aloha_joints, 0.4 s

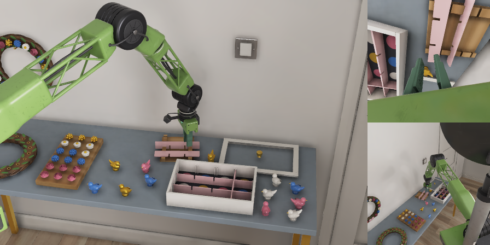R joints -2 70 77 0 32 26, 1012 27 86, 0 0 -100, 42 91 0, 24. Torso joints 882. Base. Camera -164 -1198 1339, 57 60 -56, 72 -69 -2
[-0.029, 1.227, 1.347, -0.002, 0.565, 0.462, 0.23, 0.882, 0.000, 0.000, 0.000]

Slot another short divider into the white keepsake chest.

[-0.116, 1.246, 1.290, -0.007, 0.606, 0.878, 0.23, 0.882, 0.000, 0.000, 0.000]
